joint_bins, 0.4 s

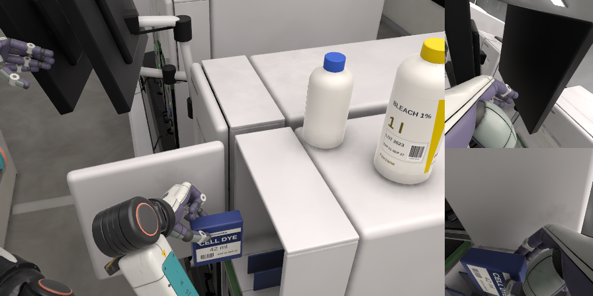R joints 40 82 38 131 101 -112 -19, 257 -392 1543, 49 -49 -72, 72 70 1, 26, tips 15 26 122, 24 66 123, 6 66 123, -8 28 64, -17 31 56. L joints 131 37 -49 117 -91 96 -44, 300 16 1738, 36 -83 -42, -92 -40 0, 93, tips 15 10 122, 21 -103 119, 4 -105 123, -13 -106 119, -28 -102 98. Torso joints 628. Camera -200 -714 2166, 67 41 -62, 51 -86 -1

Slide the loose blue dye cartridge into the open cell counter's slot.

133 126 125 129 128 126 129 29 128 128 128 128 128 128 128 128 128 128 128 128 128 128 128 126 126 132 129 126 131 129 255 128 128 128 128 128 128 128 128 128 128 128 128 128 128 128 99
